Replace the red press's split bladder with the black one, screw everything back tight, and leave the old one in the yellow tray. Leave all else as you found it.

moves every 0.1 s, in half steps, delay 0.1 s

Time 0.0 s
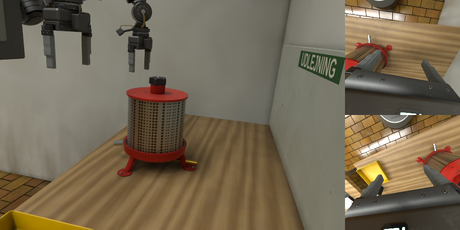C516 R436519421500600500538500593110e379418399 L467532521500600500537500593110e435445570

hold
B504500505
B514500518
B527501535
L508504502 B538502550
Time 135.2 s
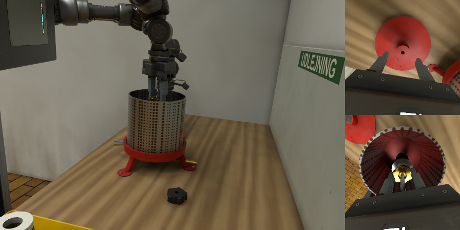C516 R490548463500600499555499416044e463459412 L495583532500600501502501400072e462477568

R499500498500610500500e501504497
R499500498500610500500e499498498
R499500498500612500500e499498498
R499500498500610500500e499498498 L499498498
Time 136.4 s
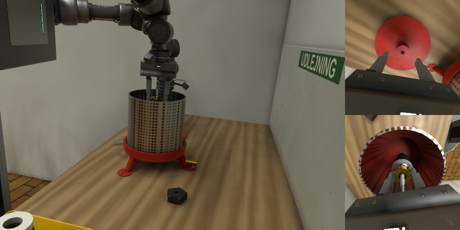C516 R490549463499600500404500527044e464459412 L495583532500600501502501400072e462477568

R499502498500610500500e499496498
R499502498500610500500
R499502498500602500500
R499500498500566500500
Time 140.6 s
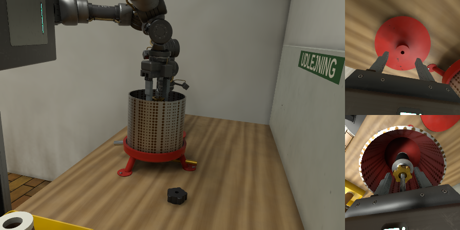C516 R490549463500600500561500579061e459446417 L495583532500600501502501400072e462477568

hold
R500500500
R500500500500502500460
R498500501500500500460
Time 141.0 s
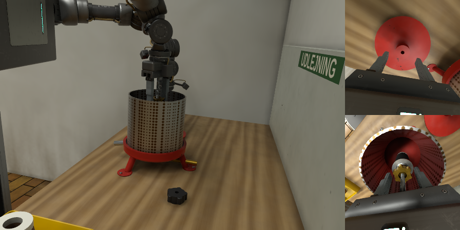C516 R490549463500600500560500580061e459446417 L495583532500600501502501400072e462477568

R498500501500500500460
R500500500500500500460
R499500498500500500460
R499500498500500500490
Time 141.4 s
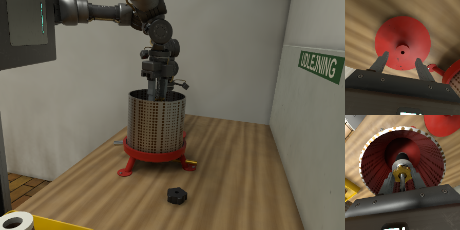C516 R490549463500600500560500580044e459446417 L495583532500600501502501400072e462477568

R499500498500524500490
R499500498500568500490
R499500498500598500500
R499500498500610500500
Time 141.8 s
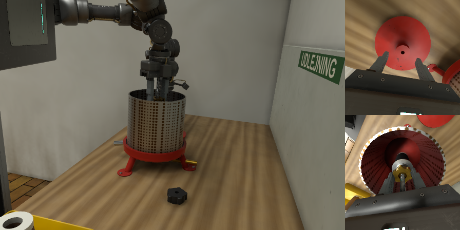C516 R490549463500600500587500550044e460449415 L495583532500600501502501400072e462477568

R499500498500612500500
R499500498500610500500
R499500498500610500500
R499500498500610500500
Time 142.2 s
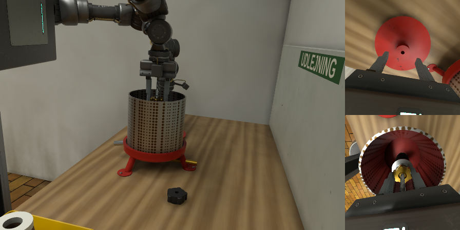C516 R490549463501600500596499471044e462455413 L495583532500600501502501400072e462477568

R499500498500610500500
R499500498500610500500
R499500498500610500500e502508499
R499500498500610500500e499496503
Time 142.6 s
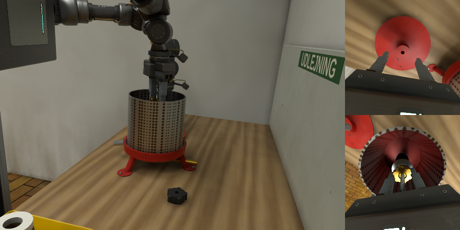C516 R490549463501600500546500411044e464459411 L495583532500600501502501400072e462477568

R499500498500612500500e499494503
R499500498500612500500e501500502
R499502498500612500500e501502502
R499502498500610500500e499498503
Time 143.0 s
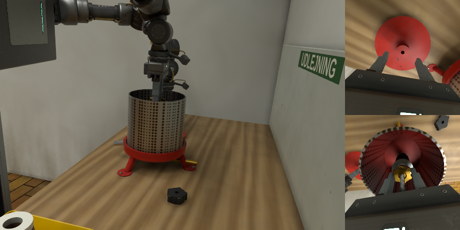C516 R490549463500600500468500405044e464459411 L495583532500600501502501400072e462477568

R499502498498612501500
R499502498498612501500e501504502
R499502498500612500500e500498500
R499502498500612500500e499494503
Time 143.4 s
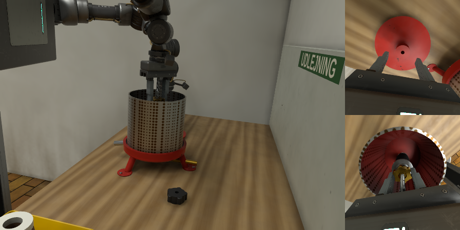C516 R490549463500600500409500458044e464459412 L495583532500600501502501400072e462477568

R499502498500610500500
R499502498500612500500e501502502
R499502498501612502500e499496504
R499502498500612500500e500500500
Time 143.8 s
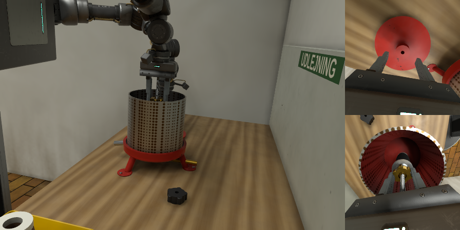C516 R490549463500600500406500535044e463459412 L495583532500600501502501400072e462477568

R499504498500612500500e501506497
R499504498501612502500e501504497
R499504498500588500500
R499504498500546500500
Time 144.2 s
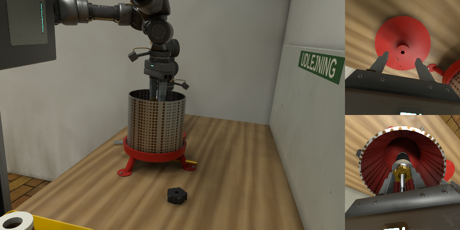C516 R490549463500600500455500589044e464460411 L495583532500600501502501400072e462477568

hold
hold
R499504498500500500517
hold
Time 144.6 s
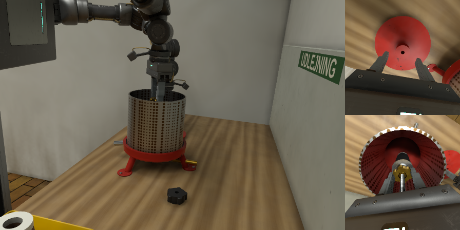C516 R490549463500600500461500592046e464460411 L495583532500600501502501400072e462477568

hold
hold
R499504498502492499500
R499504498502454499500
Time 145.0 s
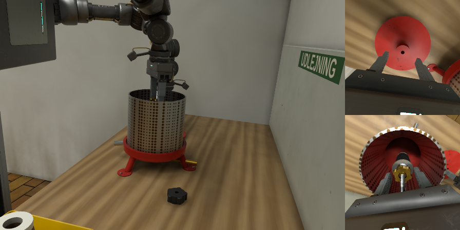C516 R490549463500600500460500591061e464460411 L495583532500600501502501400072e462477568

R499504498500414500500
R500502500500392500500e492472513
R501502502500388500500
R501502502500388500500
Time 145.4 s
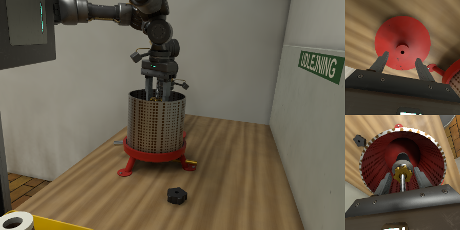C516 R489549463500600500410500544061e462455413 L495583532500600501502501400072e462477568

R500502500500390500500
R500502500500388500500e489470516
R500502500500388500500 L500500500
R500502500500388500500
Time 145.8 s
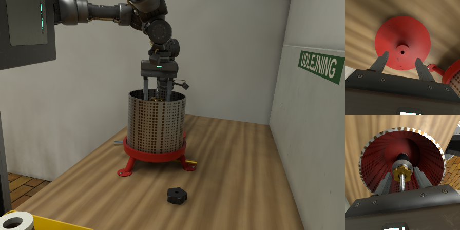C516 R490549463500600500406500466061e460449416 L495583532500600501502501400072e462477568

R500502500500388500500e496490508
R500502500500390500500e499498503
R500500500500390500500
R500500500500390500500e500500500
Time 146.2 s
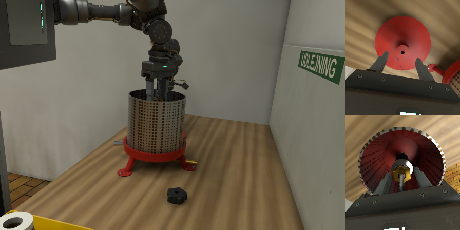C516 R489549463500600500460500408061e459447417 L495583532500600501502501400072e462477568

R501500502500390500500e503508497
R500500500500392500500
R500500500500390500500e500500500
R500500500500390500500
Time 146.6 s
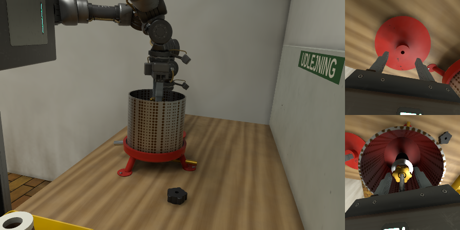C516 R489549463500600500538500407061e459447417 L495583532500600501502501400072e462477568

R500500500500390500500e501500497
R500500500500390500500e501502496
R500500500500390500500e501502496
R502500499502390499500e499498498
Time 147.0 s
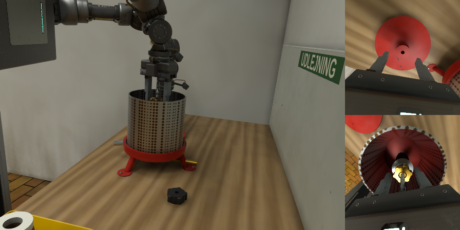C516 R490549463500600500593500464061e459448417 L495583532500600501502501400072e462477568

R500500500502390499500e501500497
R499498498500390500500e500498500
R500498500500390500500e500500500
R500498500500390500500e501502497
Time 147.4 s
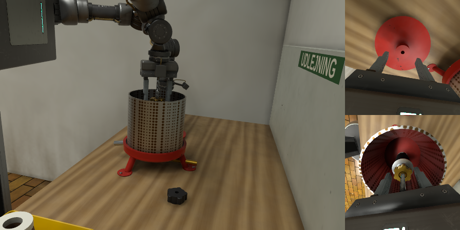C516 R490549463500600500591500542061e459447417 L495583532500600501502501400072e462477568

R500500500500396500500
R500500500500434500500e499498503
R498500501500474500500
hold
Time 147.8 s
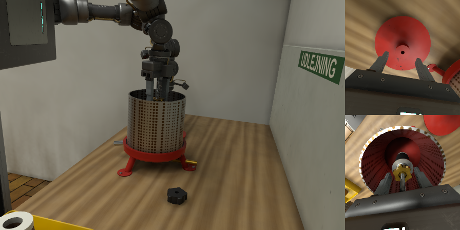C516 R490549463500600500560500580061e459447417 L495583532500600501502501400072e462477568

hold
R499500498500502500460
R500500500500502500460
R500500500500500500460
R500500500500500500460
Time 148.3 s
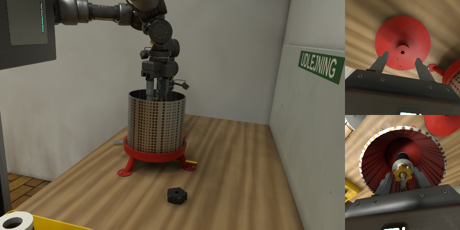C516 R490549463500600500560500580045e459447417 L495583532500600501502501400072e462477568

R499500498500500500490
R499500498500500500490
R499500498500508500490
R499500498500544500500
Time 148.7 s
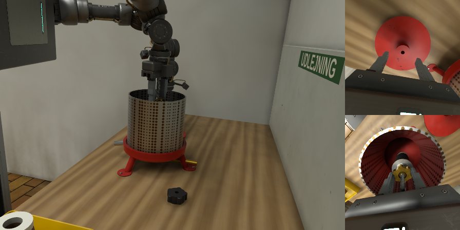C516 R490549463500600500561500579044e459447417 L495583532500600501502501400072e462477568

R499500498500586500500
R499500498500606500500
R499500498500610500500
R499500498500610500500
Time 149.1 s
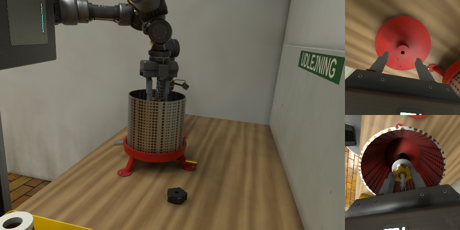C516 R490549463500600500598500522044e461452414 L495583532500600501502501400072e462477568

R499500498500612500500
R499500498500610500500
R499500498500610500500
R499500498500610500500e505518496
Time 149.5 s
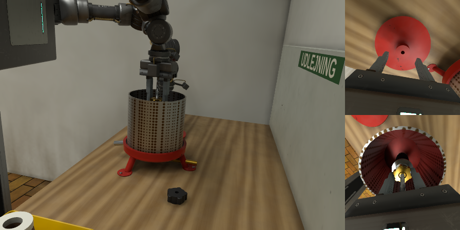C516 R490549463501600500583499444044e463458411 L495583532500600501502501400072e462477568

R499500498500610500500e501506497
R499500498500610500500e501504502
R499500498501608502500e500502500
R499500498500612500500e499496503
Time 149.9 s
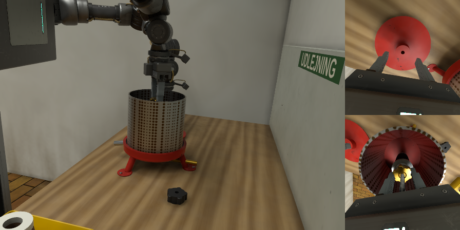C516 R490549463500600500518500402044e464459411 L495583532500600501502501400072e462477568

R499500498500612500500e499498504
R499502498500610500500e501502502
R499502498500610500500e501502502
R499502498500612500500e499496504
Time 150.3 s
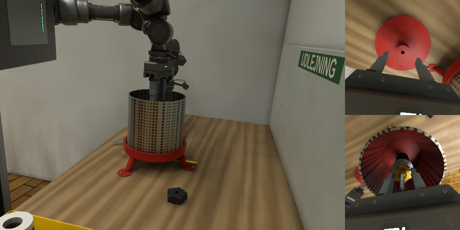C516 R490549463500600500441500419044e464459412 L495583532500600501502501400072e462477568

R499502498500612500500e500500500
R499502498500610500500e500500500
R499502498500610500500e501504497
R499502498500612500500e501502502
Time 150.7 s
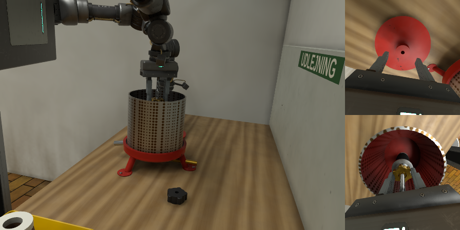C516 R490549463500600500401500486044e463459412 L495583532500600501502501400072e462477568

R499502498501612502500e500500500
R499502498500612500500e501504496
R499502498500610500500e501504497
R499504498501612502500e501504497
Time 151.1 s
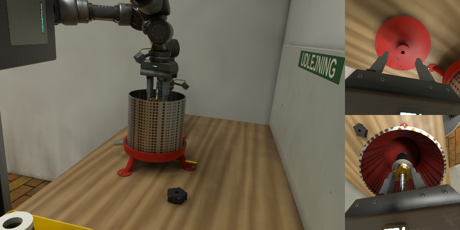C516 R490549463500600500416500554044e463459411 L495583532500600501502501400072e462477568

R499504498500604500500
R499504498500566500500
hold
R499504498501506502500
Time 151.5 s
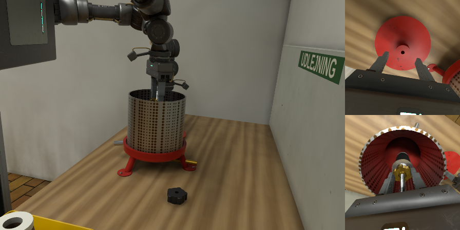C516 R490549463500600500460500592044e464461411 L495583532500600501502501400072e462477568

hold
hold
R499504498500498500517
hold
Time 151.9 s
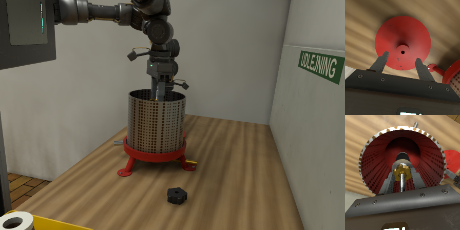C516 R490549463500600500461500592048e464461411 L495583532500600501502501400072e462477568

hold
hold
R499504498503492501500
R499504498503454501500
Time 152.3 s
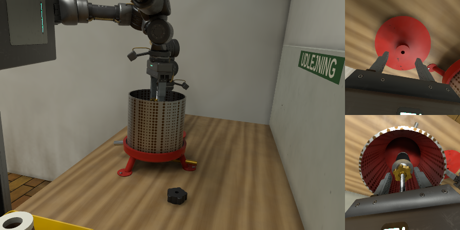C516 R490549463500600500460500591061e464461411 L495583532500600501502501400072e462477568

R499504498500414500500e494476506
R500502500500392500500
R499502503500388500500
R501502502500388500500
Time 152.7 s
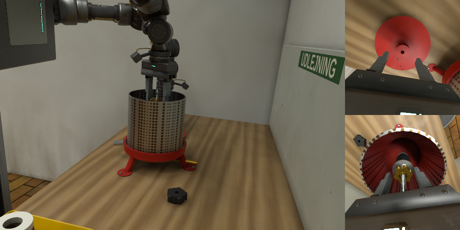C516 R490549463500600500410500544061e463456412 L495583532500600501502501400072e462477568

R500502500500388500500
R500502500500390500500e489470516
R499502503500390500500
R499502503500390500500
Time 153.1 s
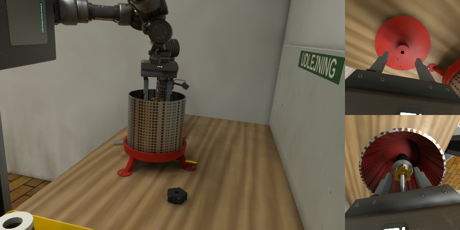C516 R490549463500600500406500465061e460450415 L495583532500600501502501400072e462477568

R501502502500390500500
R502502499500390500500e496492508
R500500500500390500500e500500500
R500500500500390500500e502504499
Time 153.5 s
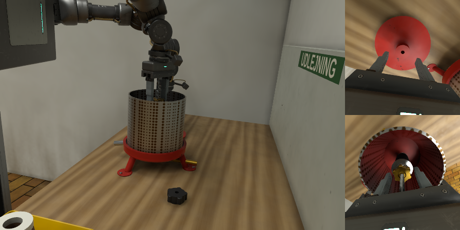C516 R489549463500600500460500408061e459448417 L495583532500600501502501400072e462477568

R500500500500390500500
R500500500500388500500e499500498
R500500500500388500500
R502500499500390500500e501502497
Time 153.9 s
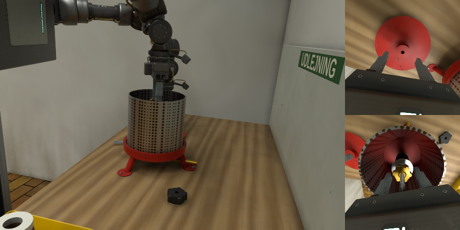C516 R490549463500600500539500408061e459447417 L495583532500600501502501400072e462477568

R500500500502392499500e503502495
R499500498502390499500e501498496
R499500498499390498500e499498498
R500500500499390498500e502504499
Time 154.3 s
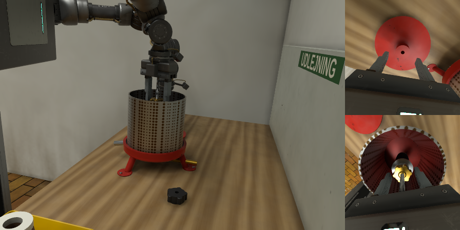C516 R490549463500600500593500463061e459447417 L495583532500600501502501400072e462477568

R500500500500390500500
R500498500500390500500e500498500
R500498500500390500500e503506497
R500500500500390500500
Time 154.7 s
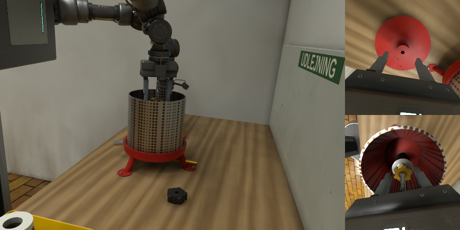C516 R490549463500600500591500542061e459447416 L495583532500600501502501400072e462477568

R500500500500398500500
R500498500500434500500e496492506
R498498501500474500500
hold
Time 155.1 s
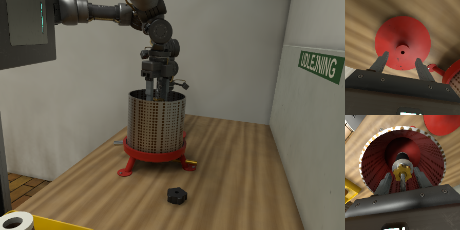C516 R489549463500600500560500580061e459446417 L495583532500600501502501400072e462477568

hold
R500500500500502500460
R500500500500502500460
R500500500500500500460
